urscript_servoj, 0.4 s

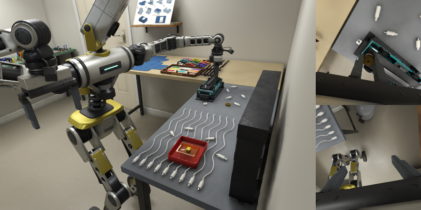R joints 3 113 25 119 -56 101 -143, 297 -338 258, 0 0 -100, 0 -100 0, 110. L joints 66 94 -62 77 -89 94 -165, 322 622 95, 0 0 -100, 53 -85 0, 24. Torso joints 341. Base. Camera 825 -531 510, -59 68 -45, 78 63 -7
servoj([0.0520, 1.9786, 0.4336, 2.0719, -0.9704, 1.7609, -2.4998]) # right
rq_move(0) # right
servoj([1.1469, 1.6352, -1.0850, 1.3390, -1.5611, 1.6365, -2.8749]) # left
rq_move(200) # left
set_torso([0.341])
set_base([0.000, 0.000, 0.0000])

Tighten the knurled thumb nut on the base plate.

servoj([1.1381, 1.6364, -1.0775, 1.3407, -1.5600, 1.6358, -2.6767]) # left
rq_move(177) # left
set_base([0.000, 0.000, -0.0001])
